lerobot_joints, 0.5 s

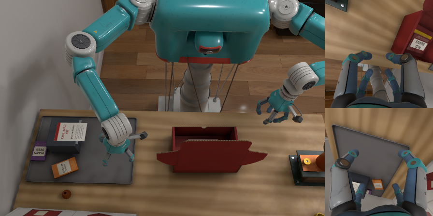R joints 92 55 -89 73 -80 91 -115, 545 -327 944, -10 -15 -98, 87 -50 -1, 111, tips 0 -63 124, 61 0 124, 0 61 123, -61 0 124. L joints 67 67 -50 123 -88 85 45, 406 212 968, 11 -22 -97, 90 -39 19, 45, tips 0 29 123, 29 0 123, 0 -29 123, -29 0 123. Torso joints 405. Base. Camera 944 -151 1899, -51 -2 -86, -3 100 0
{"right_j1.pos": 92.3, "right_j2.pos": 55.3, "right_j3.pos": -89.1, "right_j4.pos": 73.2, "right_j5.pos": -80.0, "right_j6.pos": 90.6, "right_j7.pos": -114.9, "right_grip.pos": 88, "right_thumb_x.pos": 0.0, "right_thumb_y.pos": -63.0, "right_thumb_z.pos": 123.9, "right_index_x.pos": 61.2, "right_index_y.pos": 0.0, "right_index_z.pos": 123.5, "right_middle_x.pos": 0.0, "right_middle_y.pos": 61.1, "right_middle_z.pos": 123.4, "right_ring_x.pos": -61.0, "right_ring_y.pos": 0.0, "right_ring_z.pos": 123.6, "left_j1.pos": 67.1, "left_j2.pos": 67.2, "left_j3.pos": -50.1, "left_j4.pos": 123.0, "left_j5.pos": -87.7, "left_j6.pos": 85.4, "left_j7.pos": 44.9, "left_grip.pos": 36, "left_thumb_x.pos": 0.0, "left_thumb_y.pos": 29.4, "left_thumb_z.pos": 123.2, "left_index_x.pos": 29.3, "left_index_y.pos": 0.0, "left_index_z.pos": 123.2, "left_middle_x.pos": 0.0, "left_middle_y.pos": -29.4, "left_middle_z.pos": 122.9, "left_ring_x.pos": -29.3, "left_ring_y.pos": 0.0, "left_ring_z.pos": 122.7, "t1.pos": 405.2, "forward.pos": 0.0, "left.pos": 0.0, "turn_left.pos": 0.0}

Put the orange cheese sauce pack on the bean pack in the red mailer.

{"right_j1.pos": 89.4, "right_j2.pos": 63.3, "right_j3.pos": -91.6, "right_j4.pos": 61.7, "right_j5.pos": -85.4, "right_j6.pos": 83.3, "right_j7.pos": -139.7, "right_grip.pos": 86, "right_thumb_x.pos": 0.0, "right_thumb_y.pos": -61.1, "right_thumb_z.pos": 123.3, "right_index_x.pos": 61.6, "right_index_y.pos": 0.0, "right_index_z.pos": 122.9, "right_middle_x.pos": 0.0, "right_middle_y.pos": 61.5, "right_middle_z.pos": 123.0, "right_ring_x.pos": -60.9, "right_ring_y.pos": 0.0, "right_ring_z.pos": 122.9, "left_j1.pos": 67.2, "left_j2.pos": 67.2, "left_j3.pos": -50.0, "left_j4.pos": 123.0, "left_j5.pos": -87.6, "left_j6.pos": 85.5, "left_j7.pos": 44.9, "left_grip.pos": 36, "left_thumb_x.pos": 0.0, "left_thumb_y.pos": 29.4, "left_thumb_z.pos": 123.5, "left_index_x.pos": 29.5, "left_index_y.pos": 0.0, "left_index_z.pos": 122.7, "left_middle_x.pos": 0.0, "left_middle_y.pos": -29.7, "left_middle_z.pos": 122.7, "left_ring_x.pos": -29.4, "left_ring_y.pos": 0.0, "left_ring_z.pos": 122.6, "t1.pos": 404.3, "forward.pos": 0.2, "left.pos": 0.0, "turn_left.pos": 0.0}
